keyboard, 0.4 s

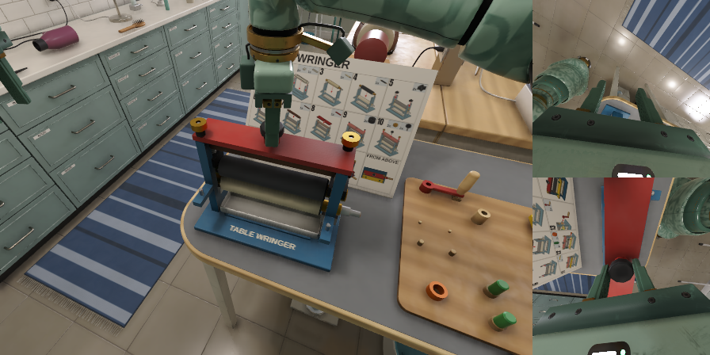R 10 247 354, -1 100 1, -3 1 -100, 39. L -414 212 368, -1 100 0, 7 0 100, 54. Base. Head 7 45. Camera 498, 0 71 70, 100 0 0

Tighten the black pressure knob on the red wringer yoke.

R> e11 x10
